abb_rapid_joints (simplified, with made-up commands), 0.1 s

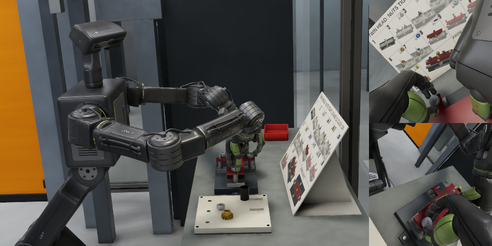R joints 84 35 -77 78 118 -84 -69, 489 -117 88, 1 0 -100, -37 93 0, 20, tips 17 29 124, 24 64 126, 6 63 125, -10 42 56, -22 42 51. L joints 81 17 -76 96 46 -94 75, 539 7 90, 1 0 -100, -100 -5 -1, 20, tips 15 -28 124, 24 -64 125, 6 -63 125, -10 -43 56, -22 -42 51. Torso joints 391. Base. Camera 525 -1689 703, -12 95 -28, 99 10 -7
T_ROB_R: MoveAbsJ [83.9,35.4,-77.0,78.4,117.6,-84.3,-69.2], v10, fine, tool0;
T_ROB_R: g_MoveTo 19.6;
T_ROB_R: Set_thumb [16.8,29.0,124.1];
T_ROB_R: Set_index [24.2,64.4,125.9];
T_ROB_R: Set_middle [6.5,63.0,124.8];
T_ROB_R: Set_ring [-10.2,41.6,56.0];
T_ROB_R: Set_little [-22.1,41.9,50.7];
T_ROB_L: MoveAbsJ [81.3,16.9,-76.1,95.9,45.8,-93.6,74.7], v10, fine, tool0;
T_ROB_L: g_MoveTo 20.1;
T_ROB_L: Set_thumb [14.7,-28.2,124.2];
T_ROB_L: Set_index [24.2,-63.8,125.4];
T_ROB_L: Set_middle [5.8,-62.9,124.6];
T_ROB_L: Set_ring [-10.1,-43.4,55.7];
T_ROB_L: Set_little [-21.8,-41.6,50.8];
Set_torso [391.4];
Set_base [0.0,0.0,0.0];

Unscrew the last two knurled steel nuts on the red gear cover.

T_ROB_R: MoveAbsJ [83.9,41.2,-78.0,87.7,112.9,-72.9,-51.1], v400, fine, tool0;
T_ROB_R: g_MoveTo 26.4;
T_ROB_R: Set_thumb [16.7,26.1,124.0];
T_ROB_R: Set_index [23.3,67.1,125.8];
T_ROB_R: Set_middle [6.8,65.8,124.8];
T_ROB_R: Set_ring [-10.6,42.0,55.8];
T_ROB_R: Set_little [-21.7,41.9,50.6];
T_ROB_L: MoveAbsJ [80.3,21.7,-74.6,97.2,51.1,-82.2,56.8], v200, fine, tool0;
T_ROB_L: g_MoveTo 25.2;
T_ROB_L: Set_thumb [14.6,-27.4,123.6];
T_ROB_L: Set_index [24.2,-66.9,125.3];
T_ROB_L: Set_middle [5.8,-66.7,124.6];
T_ROB_L: Set_ring [-10.1,-43.1,55.6];
T_ROB_L: Set_little [-21.4,-41.6,50.8];
Set_base [-0.1,-0.1,0.0];
